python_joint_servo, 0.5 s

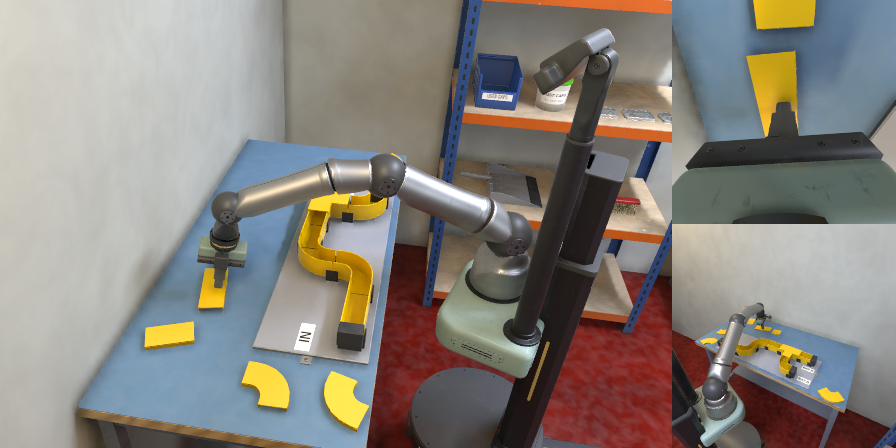R joints -37 55 -2 53 1 62 -87, 626 430 25, 15 10 -98, -82 -54 -18, 0. Torso joints 399. Base. Camera -139 1255 980, 39 -72 -58, -87 -49 3
arm.servo_j([-0.649, 0.958, -0.030, 0.917, 0.019, 1.086, -1.523])
arm.gripper.move(0.000)
torso.move(0.399)
base.move(0.000, 0.000, 0.000)

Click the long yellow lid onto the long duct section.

arm.servo_j([-0.665, 0.929, -0.063, 0.957, 0.044, 1.168, -1.534])
arm.gripper.move(0.040)
